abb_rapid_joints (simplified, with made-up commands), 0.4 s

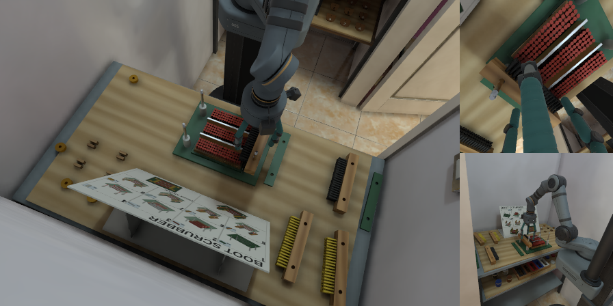R joints -47 38 23 113 -15 52 -4, 492 162 107, -1 -1 -100, -1 -100 1, 95. Torso joints 758. Base. Camera 887 205 838, -40 -11 -91, -37 93 5
MoveAbsJ [-46.5,37.5,22.8,113.3,-14.5,51.9,-3.6], v10, fine, tool0;
g_MoveTo 94.7;
Set_torso [757.9];
Set_base [0.0,0.0,0.0];

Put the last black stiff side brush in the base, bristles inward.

MoveAbsJ [-41.6,35.8,13.8,110.2,-18.9,66.5,-11.5], v200, fine, tool0;
Set_base [0.0,-0.1,0.0];
